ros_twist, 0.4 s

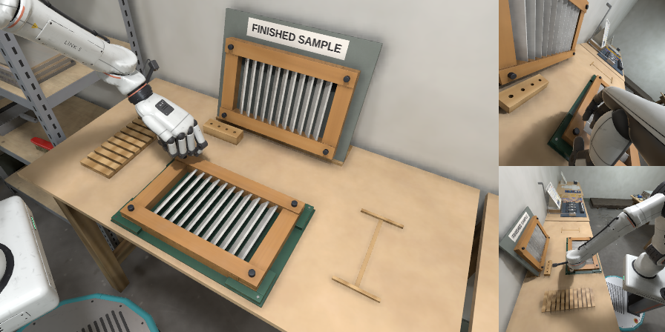R 589 142 62, 0 0 -100, 50 -87 0, 24, tips 24 35 155, 23 99 158, 9 62 105, -14 57 94, -31 56 84. Base. Camera 335 -557 736, 40 57 -71, 82 -58 0

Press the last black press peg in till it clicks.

twist: {linear: {x: -0.082, y: -0.019, z: 0.147}, angular: {x: 0.00, y: 0.00, z: 0.00}}
gripper: {position: 0.036}
thumb: {thumb_x: -0.005, thumb_y: -0.007, thumb_z: 0.012}
index: {index_x: -0.002, index_y: 0.006, index_z: 0.013}
middle: {middle_x: 0.000, middle_y: 0.000, middle_z: 0.000}
ring: {ring_x: 0.000, ring_y: 0.000, ring_z: 0.000}
little: {little_x: 0.002, little_y: -0.003, little_z: 0.003}
cmd_vel: {linear: {x: 0.000, y: 0.000}, angular: {z: 0.000}}
